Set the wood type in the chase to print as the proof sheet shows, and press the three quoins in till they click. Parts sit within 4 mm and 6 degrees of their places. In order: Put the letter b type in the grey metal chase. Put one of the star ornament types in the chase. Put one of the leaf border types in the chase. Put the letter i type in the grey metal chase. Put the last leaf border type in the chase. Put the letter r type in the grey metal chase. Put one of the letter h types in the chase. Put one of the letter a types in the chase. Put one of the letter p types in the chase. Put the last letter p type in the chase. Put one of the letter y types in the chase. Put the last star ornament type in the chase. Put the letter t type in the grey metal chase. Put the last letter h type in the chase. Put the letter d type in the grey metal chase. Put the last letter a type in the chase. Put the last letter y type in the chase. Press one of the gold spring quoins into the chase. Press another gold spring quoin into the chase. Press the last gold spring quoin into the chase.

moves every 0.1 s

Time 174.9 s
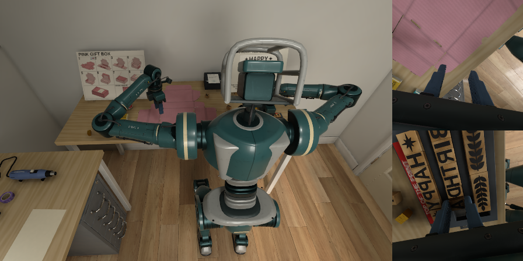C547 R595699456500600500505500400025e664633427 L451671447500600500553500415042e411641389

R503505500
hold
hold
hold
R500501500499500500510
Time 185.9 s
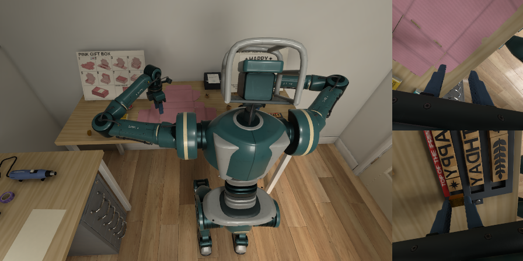C547 R584693466500600500505500400024e653629438 L451671447500600500553500415042e411641389

R500500500
R500501500
R501503499
R501505498
R501506498
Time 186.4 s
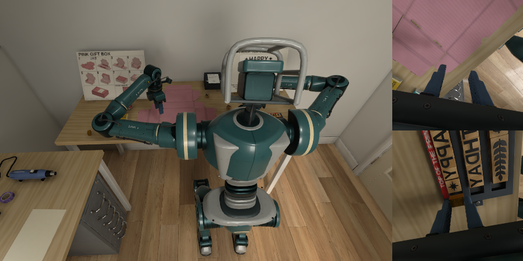C547 R584694465500600500505500400024e653629437 L451671447500600500553500415042e411641389

R501506499
R502506500
R502505500
R502504500
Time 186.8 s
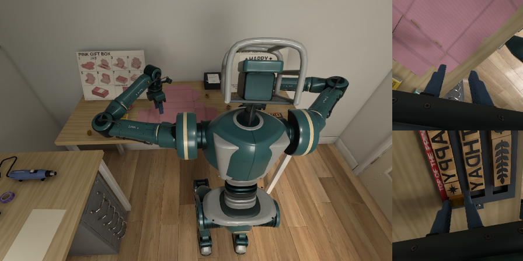C547 R585696465500600500505500400024e654630437 L451671447500600500553500415042e411641389

R502503500
R502506501
R502509500
R501513500
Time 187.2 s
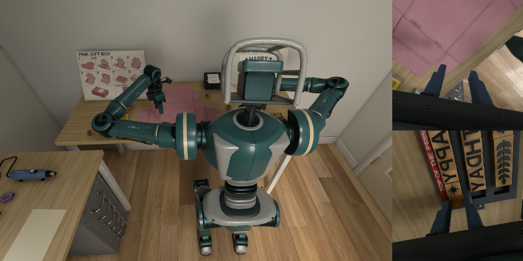C547 R585697465500600501505501400025e654631437 L451671447500600500553500415042e411641389

R501515499
R501514498499500500500
hold
hold
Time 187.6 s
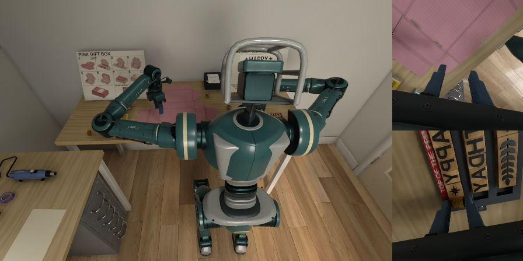C547 R585698466500600501505501400026e654632437 L451671447500600500553500415042e411641389

hold
R499495497
R498482496
R498482498
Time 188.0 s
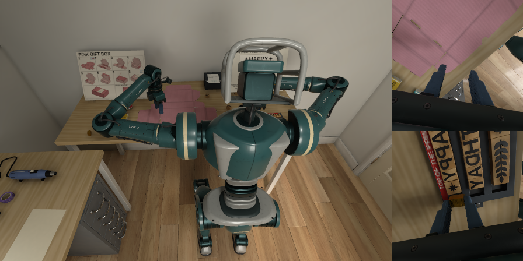C547 R585694465500600501505501400025e654630437 L451671447500600500553500415042e411641389

hold
hold
R500500500500500500494
R499500500
R499505500
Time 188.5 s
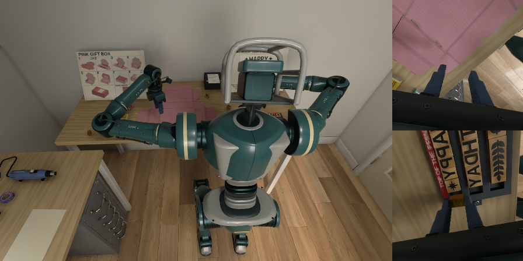C547 R584693465500600500505500400025e654630437 L451671447500600500553500415042e411641389

R500509500
R501509500
R503506501
R503504501e502498498
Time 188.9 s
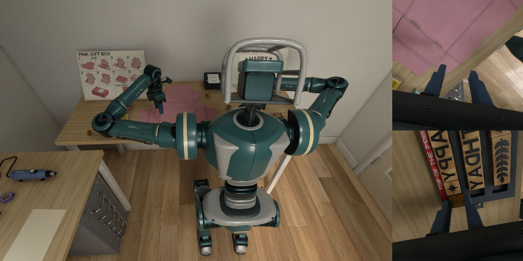C547 R585696465500600500505500400025e654631437 L451671447500600500553500415042e411641389

R502503500
R501504500
R500507500
R500511500
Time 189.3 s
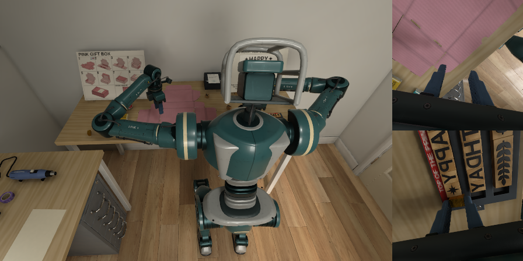C547 R585697465500600501505501400025e654631437 L451671447500600500553500415042e411641389

R499514500
R499514499
hold
hold
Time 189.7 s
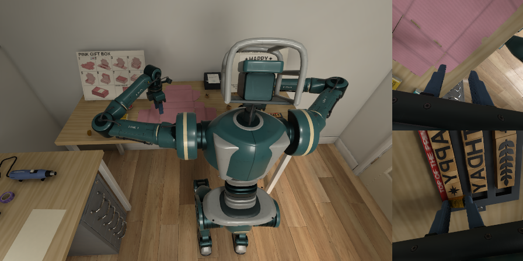C547 R585698465500600501505501400026e654631437 L451671447500600500553500415042e411641389

R498496498
R497483498
R497483498
R499491499
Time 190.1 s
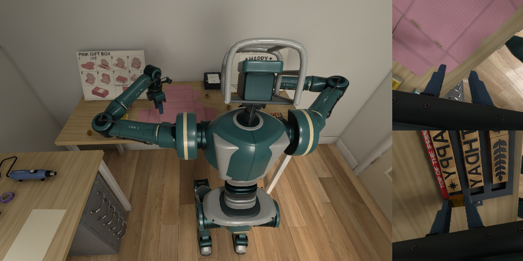C547 R584694465500600501505501400025e654629437 L451671447500600500553500415042e411641389

hold
hold
R499500502499502500500
R498501504499503500500
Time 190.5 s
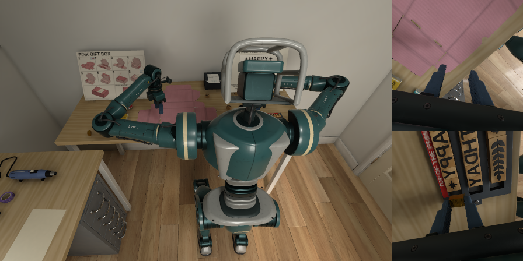C547 R584693465500600500504500400025e654629437 L451671447500600500553500415042e411641389

R499503503
R500505501
R502505500
R503505500
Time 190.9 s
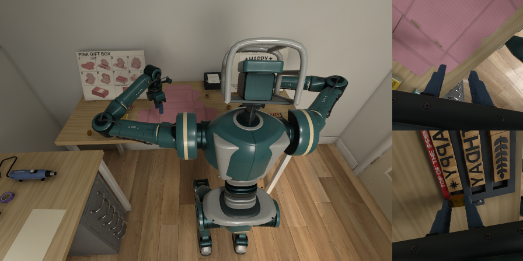C547 R584695466500600500502500400025e653630438 L451671447500600500553500415042e411641389

R503504500
R502503500
R501505500
R500507500
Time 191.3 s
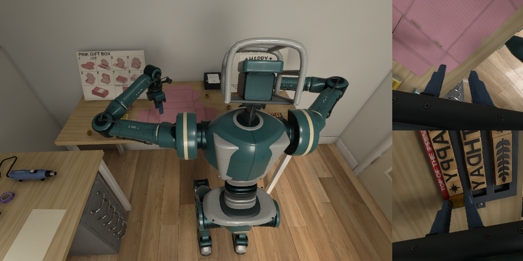C547 R585696466500600500502500400025e654631437 L451671447500600500553500415042e411641389

R499509500
R499509500
R499507499
hold
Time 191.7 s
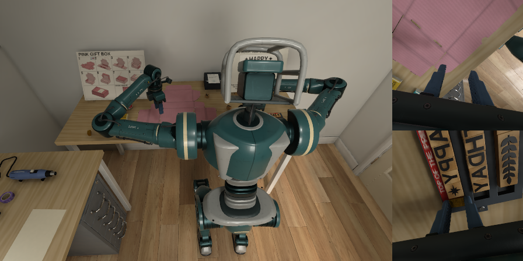C547 R585700466500600500502500400024e653632438 L451671447500600500553500415042e411641389

R500501499500500500500
hold
R500501499500500500490
R500502500
